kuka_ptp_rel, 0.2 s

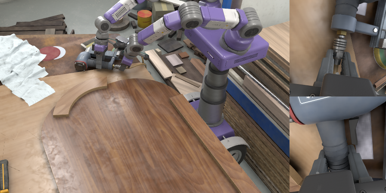R joints 6 74 -1 45 -9 49 34, 671 -169 20, 21 19 -96, -57 -78 -28, 38. L joints -12 70 6 74 -8 26 -15, 572 -94 28, 18 -41 -89, -58 -78 24, 18. Torso joints 321. Camera 1122 1291 1234, -32 -65 -69, -90 43 1

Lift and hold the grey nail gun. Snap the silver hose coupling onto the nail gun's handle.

R: PTP_REL {A1 -0.22, A2 -0.45, A3 -0.09, A4 1.14, A5 -0.04, A6 -0.65, A7 0.30}
R: GRIP(0.0)
L: PTP_REL {A1 -0.12, A2 0.66, A3 0.07, A4 -1.58, A5 0.04, A6 0.93, A7 -0.02}
L: GRIP(0.4)
